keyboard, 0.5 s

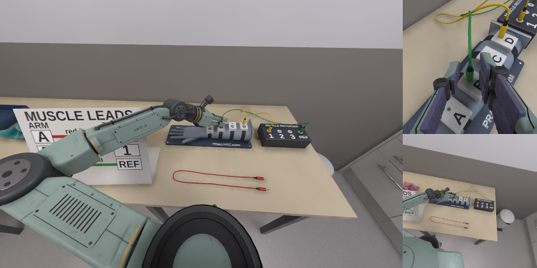R 88 411 475, 72 55 43, 52 -2 -85, 27. Base. Camera 531, 0 73 68, 100 0 0

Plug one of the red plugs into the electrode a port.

> a22 r30 s25 i10 e9 j9
